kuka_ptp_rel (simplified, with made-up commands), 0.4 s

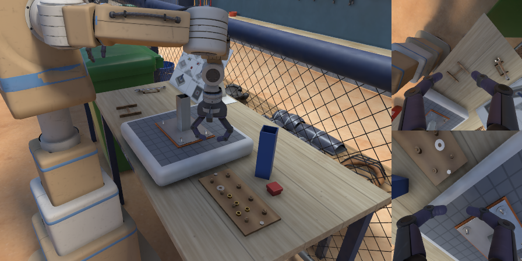R joints 88 46 -110 95 -68 -4 8, 385 -345 97, 0 0 -100, -65 76 0, 34, tips 0 -26 130, 0 25 131. L joints 115 53 -105 134 -83 14 23, 293 310 252, 0 -1 -100, 84 55 0, 57, tips 0 37 146, 0 -36 146. Torso joints 563. Base. Camera -156 -947 599, 54 68 -50, 78 -62 -1

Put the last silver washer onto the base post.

R: PTP_REL {A1 -2.81, A2 13.21, A3 -5.05, A4 0.94, A5 7.84, A6 -1.94, A7 -8.88}
R: GRIP(33.8)
L: PTP_REL {A1 0.06, A2 -0.06, A3 0.02, A4 -0.12, A5 -0.04, A6 0.10, A7 -0.07}
